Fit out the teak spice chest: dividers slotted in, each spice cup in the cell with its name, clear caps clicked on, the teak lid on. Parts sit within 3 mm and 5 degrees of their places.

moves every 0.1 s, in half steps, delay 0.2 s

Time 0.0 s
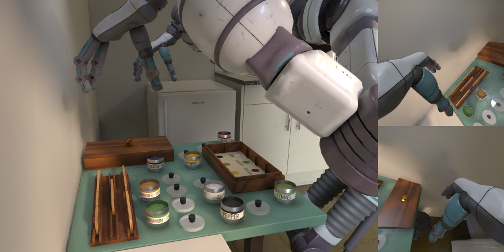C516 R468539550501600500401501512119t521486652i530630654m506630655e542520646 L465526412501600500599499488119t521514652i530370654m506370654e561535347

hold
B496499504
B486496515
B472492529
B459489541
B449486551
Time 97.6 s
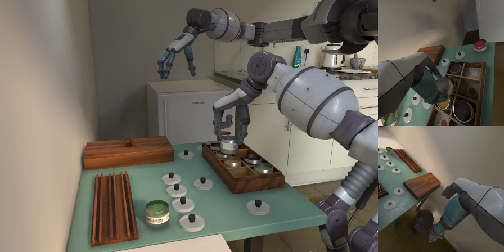C516 R490539578500600500417500444119t521486652i530630654m506630655e593500671 L532579485500600500584500445030t521478653i522409654m509445579e615565384

L529504582500498500500e465522557
L523506564500498500500
L513508538
L506508516
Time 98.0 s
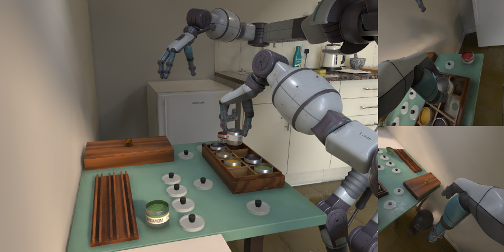C516 R490539578500600500417500444119t521486652i530630654m506630655e593500671 L539579505500600500585500447030t521478653i522409654m509445579e608571397

hold
hold
hold
hold
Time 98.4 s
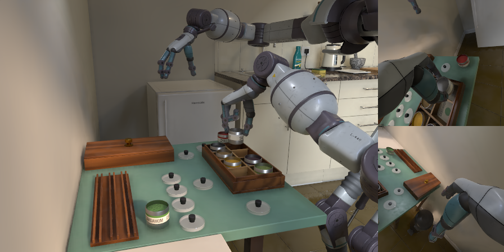C516 R490539578500600500417500444119t521486652i530630654m506630655e593500671 L541581510500600500585500448030t521478653i522409654m509445579e606573401

hold
L500518498
L500538496502500500500
L500546496
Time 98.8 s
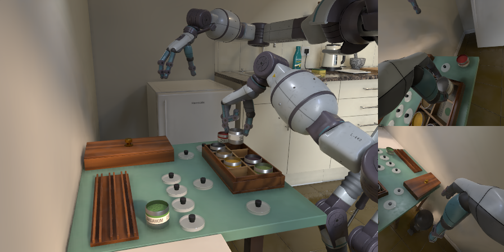C516 R490539578500600500417500444119t521486652i530630654m506630655e593500671 L541581510500600500585500448030t521478653i522409654m509445579e606573401

L498542498500500500500t501492499i501507499m500499500
L500532500t500497500i500502500m500499500
L500518500t500501500i500499500m500501500
L500506500m500501500
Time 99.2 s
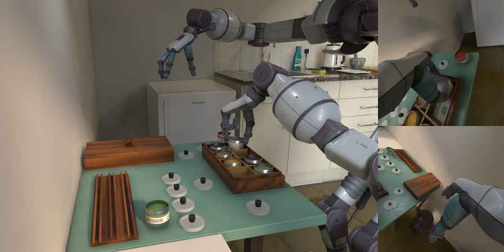C516 R490539578500600500417500444119t521486652i530630654m506630655e593500671 L541589510500600500585500448031t521478653i522409655m509445579e611576400

Lt500501500
L500500500t500501500i500499500
L500498500t500504500i500498500
L500496500t500505500i500497500
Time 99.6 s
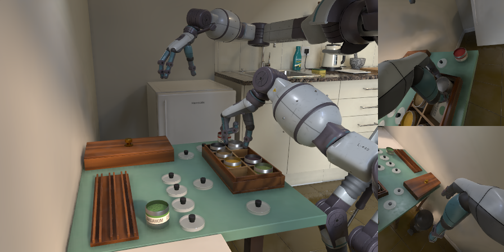C516 R490539578500600500417500444119t521486652i530630654m506630655e593500671 L541592510500600500585500448032t521479653i522407655m509445579e612577400

Li500498500
Lt500502500m500500502
hold
L500496498
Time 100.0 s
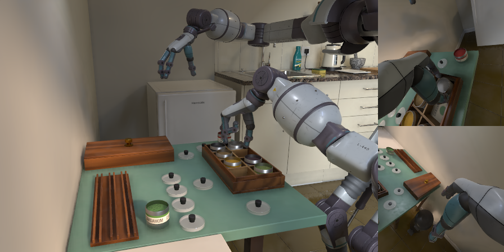C516 R490539578500600500417500444119t521486652i530630654m506630655e593500671 L541591510500600500585500448037t521482653i522404655m509445579e612577400

L496476492t501501500
L488458480t501502500i500498500m500500502
L471462452t500502500i500496500m500501507
L453480421500502500500i500496500m500500508e505460444
L443492405m500500507
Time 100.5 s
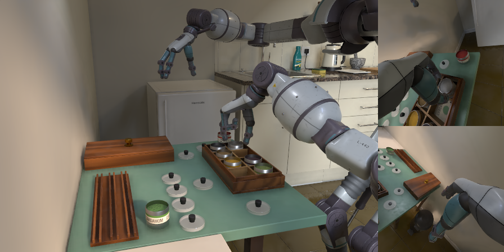C516 R490539578500600500417500444119t521486652i530630654m506630655e593500671 L540586508500600500585500448038t521483653i522404655m509445581e611575399

L442496403500502500500m500500505
L443500405
L443500405500502500500m500500502
L443500405
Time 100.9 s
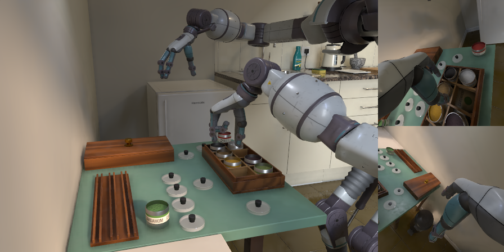C516 R490539578500600500417500444119t521486652i530630654m506630655e593500671 L528584489500600500585500447041t521484653i522400655m509446591e613567387

L443500405500502500500
L443500405500502500500
L443500405500502500500
L443498405500502500500
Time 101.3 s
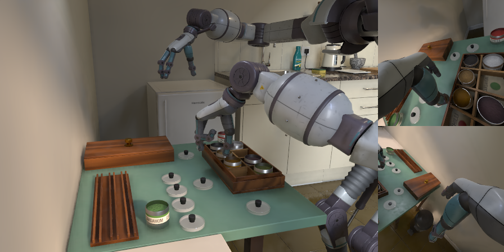C516 R490539578500600500417500444119t521486652i530630654m506630655e593500671 L516584468500600500584500445041t521485653i522400655m509446593e616560378

L443500407500502500500
L443500407500502502500
L443500407
L443500405498502500500
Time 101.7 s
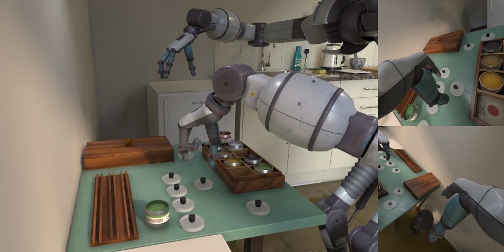C516 R490539578500600500417500444119t521486652i530630654m506630655e593500671 L504584448501600501583500444041t521485653i522400655m509446593e617554373

L443500405
L443500407500502502500e480474498
L445504409500502502500e476476500
L451510419
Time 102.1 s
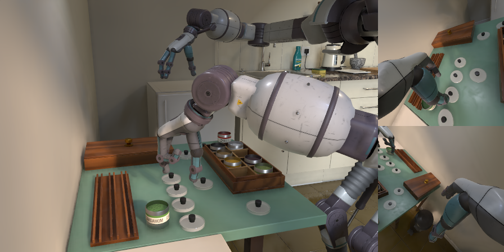C516 R490539578500600500417500444119t521486652i530630654m506630655e593500671 L491584427501600500582499442041t521485653i522400655m509446593e614550372

L463522437498502500500
L479518466
L492514488
L500508500
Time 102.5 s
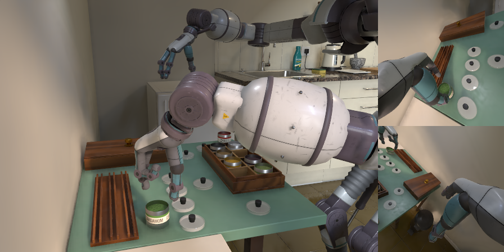C516 R490539578500600500417500444119t521486652i530630654m506630655e593500671 L481586410501600501581500441041t521485653i522400655m509446593e609546373

hold
hold
hold
hold
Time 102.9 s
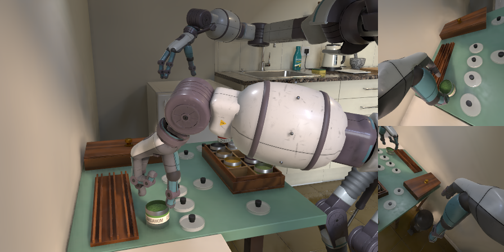C516 R490539578500600500417500444119t521486652i530630654m506630655e593500671 L480588408500600500580500441041t521485653i522400655m509446593e608547374

L500518502
L500536502t500498500i500502500
L500536502t500495500i500505500
L500522500
